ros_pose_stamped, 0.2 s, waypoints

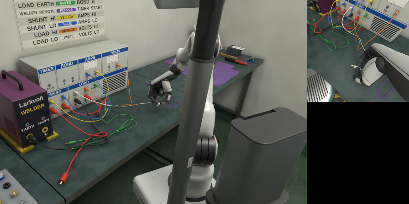R 548 -132 55, -39 13 -91, 77 59 -24, 0, tips 25 53 154, 26 77 156, 9 64 89, -14 60 80, -31 59 72. Base. Camera -440 486 717, 75 -44 -49, -47 -88 8
pose: {position: {x: 0.5478, y: -0.1317, z: 0.0551}, orientation: {x: -0.452, y: -0.867, z: 0.032, w: 0.206}}
gripper: {position: 0.0000}
thumb: {thumb_x: 0.0250, thumb_y: 0.0532, thumb_z: 0.1539}
index: {index_x: 0.0262, index_y: 0.0774, index_z: 0.1559}
middle: {middle_x: 0.0089, middle_y: 0.0640, middle_z: 0.0889}
ring: {ring_x: -0.0142, ring_y: 0.0600, ring_z: 0.0795}
little: {little_x: -0.0312, little_y: 0.0593, little_z: 0.0721}
base: {forward: 0.0000, left: 0.0000, turn_left: 0.000}

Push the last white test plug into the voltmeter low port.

pose: {position: {x: 0.5676, y: -0.1168, z: 0.0724}, orientation: {x: -0.541, y: -0.812, z: 0.060, w: 0.210}}
gripper: {position: 0.0004}
thumb: {thumb_x: 0.0279, thumb_y: 0.0760, thumb_z: 0.1409}
index: {index_x: 0.0312, index_y: 0.0554, index_z: 0.1419}
middle: {middle_x: 0.0089, middle_y: 0.0641, middle_z: 0.0889}
ring: {ring_x: -0.0142, ring_y: 0.0613, ring_z: 0.0791}
little: {little_x: -0.0305, little_y: 0.0588, little_z: 0.0720}
